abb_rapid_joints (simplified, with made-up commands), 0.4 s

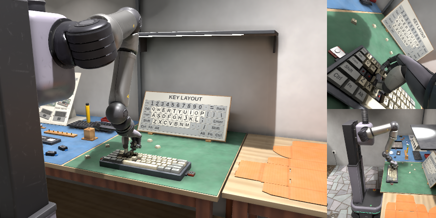R joints 110 -11 9 131 15 58 2, 353 -87 30, 0 0 -100, 100 -3 0, 6, tips 15 25 91, 15 51 92, 6 37 56, -9 35 50. Torso joints 808. Base. Camera -497 -587 421, 89 39 -22, 40 -92 -1
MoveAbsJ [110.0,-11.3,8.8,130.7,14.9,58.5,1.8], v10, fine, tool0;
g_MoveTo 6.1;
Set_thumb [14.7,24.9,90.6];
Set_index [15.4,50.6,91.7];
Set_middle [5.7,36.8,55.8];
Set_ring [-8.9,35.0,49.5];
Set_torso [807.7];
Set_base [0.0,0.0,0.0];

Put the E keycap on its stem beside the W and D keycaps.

MoveAbsJ [109.2,-10.3,9.1,130.2,15.0,58.9,0.7], v10, fine, tool0;
g_MoveTo 6.4;
Set_thumb [14.7,23.9,90.6];
Set_index [15.3,51.6,91.8];
Set_middle [5.6,36.8,55.7];
Set_ring [-8.9,35.1,49.5];
Set_torso [808.9];
Set_base [0.0,0.2,0.0];
